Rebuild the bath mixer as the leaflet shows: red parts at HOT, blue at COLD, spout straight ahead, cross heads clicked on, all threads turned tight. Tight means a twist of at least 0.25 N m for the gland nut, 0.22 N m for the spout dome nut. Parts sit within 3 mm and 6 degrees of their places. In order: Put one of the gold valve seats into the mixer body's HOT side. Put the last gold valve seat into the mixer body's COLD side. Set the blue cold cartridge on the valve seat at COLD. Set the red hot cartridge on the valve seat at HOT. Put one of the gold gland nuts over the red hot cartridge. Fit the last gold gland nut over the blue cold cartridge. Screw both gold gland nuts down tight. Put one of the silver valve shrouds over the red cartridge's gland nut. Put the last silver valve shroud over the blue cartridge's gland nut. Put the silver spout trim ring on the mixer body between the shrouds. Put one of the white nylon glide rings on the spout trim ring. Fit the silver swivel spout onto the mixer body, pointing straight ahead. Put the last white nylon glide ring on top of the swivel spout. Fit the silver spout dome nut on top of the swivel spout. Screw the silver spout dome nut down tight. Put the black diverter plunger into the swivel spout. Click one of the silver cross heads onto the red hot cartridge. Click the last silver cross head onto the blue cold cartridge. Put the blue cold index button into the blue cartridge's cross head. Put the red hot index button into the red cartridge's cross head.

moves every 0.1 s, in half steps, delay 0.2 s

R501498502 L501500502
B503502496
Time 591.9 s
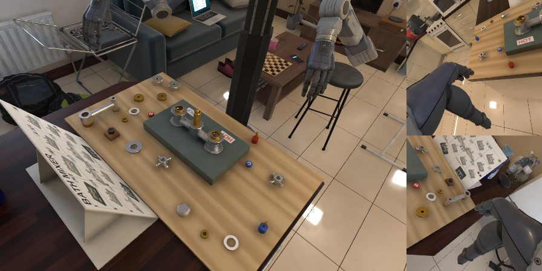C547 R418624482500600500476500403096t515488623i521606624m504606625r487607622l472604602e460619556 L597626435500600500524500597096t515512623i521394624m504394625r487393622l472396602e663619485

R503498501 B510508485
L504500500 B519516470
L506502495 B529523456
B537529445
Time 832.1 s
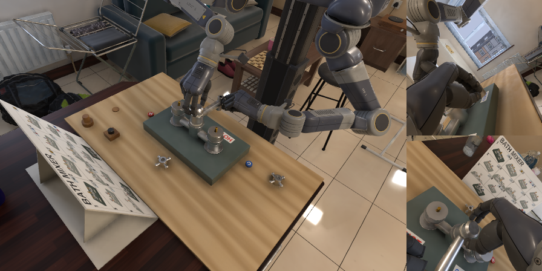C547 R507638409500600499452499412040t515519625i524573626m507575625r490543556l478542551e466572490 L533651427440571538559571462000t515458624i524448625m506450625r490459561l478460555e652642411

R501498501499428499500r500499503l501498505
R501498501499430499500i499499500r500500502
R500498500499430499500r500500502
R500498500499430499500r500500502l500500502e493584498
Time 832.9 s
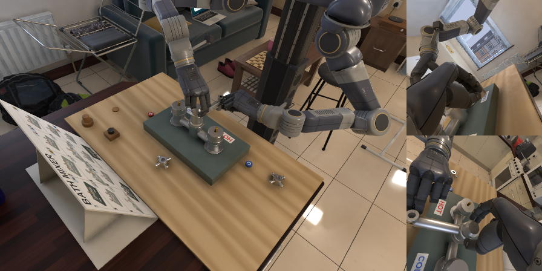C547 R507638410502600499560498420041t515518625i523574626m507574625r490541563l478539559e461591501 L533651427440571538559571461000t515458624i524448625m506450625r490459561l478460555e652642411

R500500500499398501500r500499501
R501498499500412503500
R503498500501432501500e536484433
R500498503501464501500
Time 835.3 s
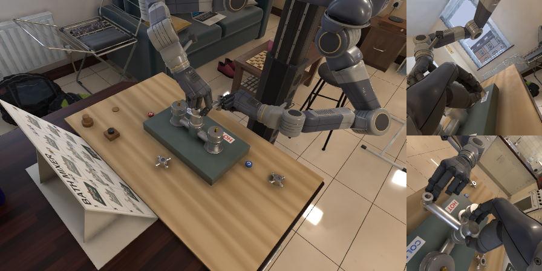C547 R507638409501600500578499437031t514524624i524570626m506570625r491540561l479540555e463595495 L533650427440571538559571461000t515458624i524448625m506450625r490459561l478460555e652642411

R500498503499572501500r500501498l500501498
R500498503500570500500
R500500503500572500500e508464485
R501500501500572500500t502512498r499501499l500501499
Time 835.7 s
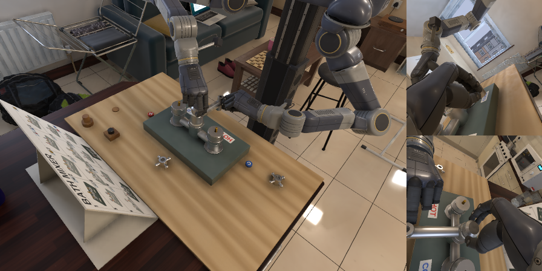C547 R507638409501600499529498404031t514524624i524570625m506570625r491540558l479541553e461581503 L533651427440571538559571462000t515458624i524448625m506450625r490459561l478460555e652642411

R501498501500576500500
R501498501500586500500
R501500501500594500500r500502499l500500499e533480420
R500498500500602500500
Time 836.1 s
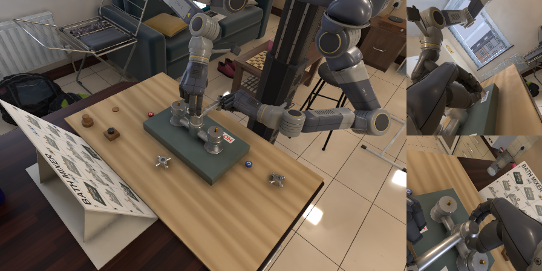C547 R507638409500600499473499404031t514524624i524570625m506570625r490541557l478542551e463574498 L533651427440571538559571461000t515458624i524448625m506450625r490459561l478460555e652642411

R500498500500604500500e553496401
R501498501500590500500
R500498503500570500500
R500498503500540500500
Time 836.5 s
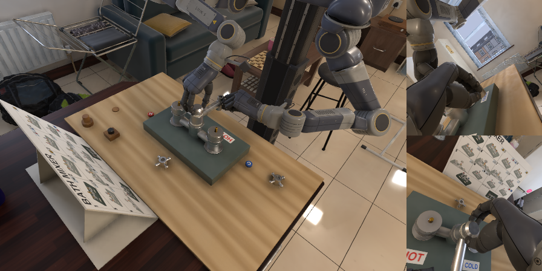C547 R507638409499600498415499447031t514523625i524569625m506569625r490543556l478542551e472572478 L533650427440571538559571461000t515458624i524448625m506450625r490459561l478460555e652642411

hold
Rt504513497m500496499
hold
hold
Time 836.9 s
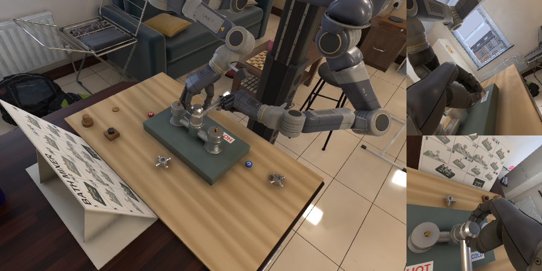C547 R507638409499600498405498470031t514523625i524569625m506569625r490543556l478542551e477574470 L533651427440571538559571462000t515458624i524448625m506450625r490459561l478460555e652642411

hold
hold
R500498500
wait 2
Rt502506499i499497499m500498499
R499496501500494500500t500499500i500499500m500499500e498494504
R499496501500472500500t500499500i500502500m500502500e486486523
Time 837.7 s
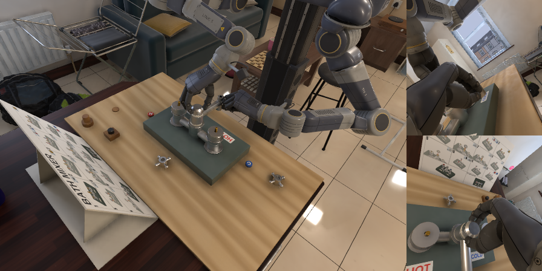C547 R507638409499600499405499470031t514523624i524569625m506569625r490543556l478542551e477574470 L533650427440571538559571461000t515458624i524448625m506450625r490459561l478460555e652642411

R500498503500444500500t500498500i500503500m500503500
R501498504500418500500t500498500i500505500m500505500e454496571
R500498506499402499500t500497500e448500592
R500500506499402499500
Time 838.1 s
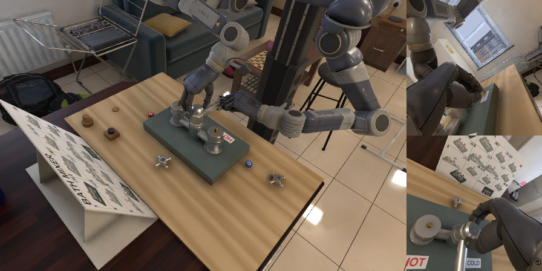C547 R507638409499600499418499443036t514520625i524571625m506571625r490543556l478542551e474572475 L533651427440570538559571462000t515458624i524448625m506450625r490459561l478460555e652642411

R501500504499406499500t500499500i500501500r500499502l500499502e466506585
R503500503499414499500t501501500r500499504l500499503e476498572
R500498503497422500500r500497505l501498506
R501498501499428499500r500499506l501500504
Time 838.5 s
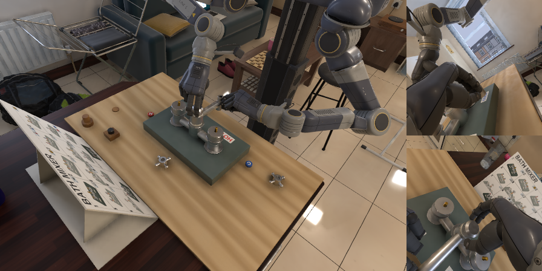C547 R507638409500600499476499403042t514518625i524574625m506574625r490542557l478541552e464573494 L533650427440571538559571461000t515458624i524448625m506450625r490459561l478460555e652642411

R500498500499430499500l500500502
R499498501499430499500r500501503l500500502
R500498500497430500500r500500502e495584494
R501500501499426501500r500500502
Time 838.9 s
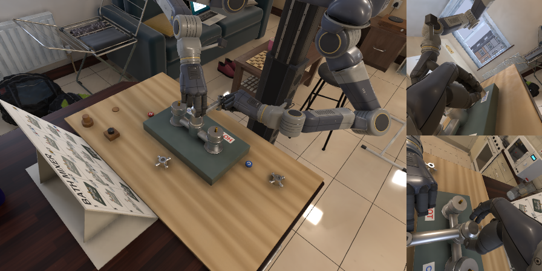C547 R507638409501600499530499405041t515519625i524574625m506574625r490541563l478540556e461578503 L533650427440571538559571461000t515458624i524448625m506450625r490459561l478460555e652642411

R501500504500416500500l500500501
R501500501500406500500r500499501
R503500500499398501500l501500501e530520414
R503500500499398501500
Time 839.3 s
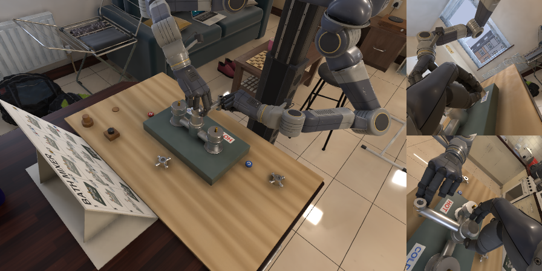C547 R507638409502600499578498438041t515519625i524574625m506574625r490541565l478540558e462594499 L533651427440571538559571461000t515458624i524448625m506450625r490459561l478460555e652642411

R501498501499412501500e538490417
R501498501500434503500l500499501
R500498503500464503500
hold
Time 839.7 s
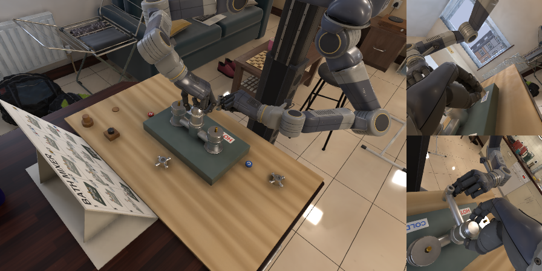C547 R507638409503600500600497502041t515519625i524574625m506574625r490540566l479540559e468596481 L533651427440571538559571462000t515458624i524448625m506450625r490459561l478460555e652642411

hold
hold
R500500503500500500500
Rt500502500i500499500m500499500
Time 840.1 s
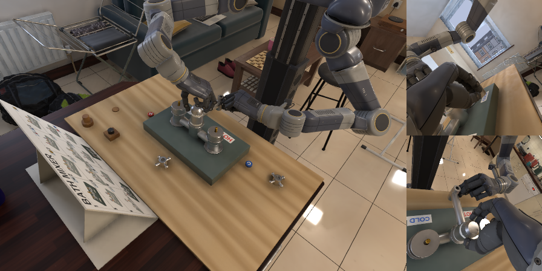C547 R507638409502600500599498512041t515519625i524574625m506574625r490540566l479539560e471595477 L533651427440571538559571461000t515458624i524448625m506450625r490459561l478460555e652642411

Rt500506500i500495500m500495500
R501498501500502500500
R500498503500504500500t500505500i500495500m500495500
R500498503500504500500t500501500i499499500m500499500
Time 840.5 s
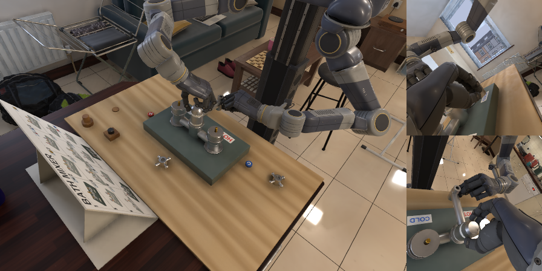C547 R507638409502600500599498512035t515522625i524572625m506572625r490540566l479539560e471595477 L533651427440571538559571462000t515458624i524448625m506450625r490459561l478460555e652642411

Rt501506499i499497500m500498499r500501499l500500499
R500500503500504500500t501510498i499495499m500496498r500500497l501500497
R500500503500520500500t501512497i499494498m500494498
R500498503500544500500r500500497l501501497e476502543
